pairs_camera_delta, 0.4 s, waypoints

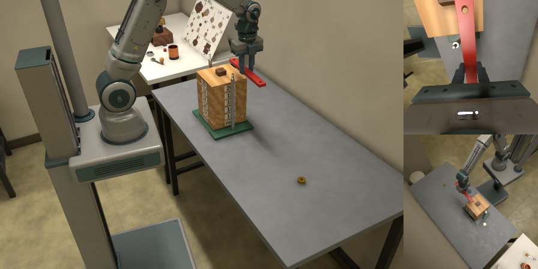R 170 -247 1399, 5 80 60, 92 -27 28, 27. Base. Camera 950, -5 -81 -59

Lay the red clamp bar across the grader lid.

position x=-86 y=-80 z=+81 rotation rx=+0.3 ry=-1.2 rz=-0.5 grip=-27 | base forward=+0 left=+0 turn_left=+0.0
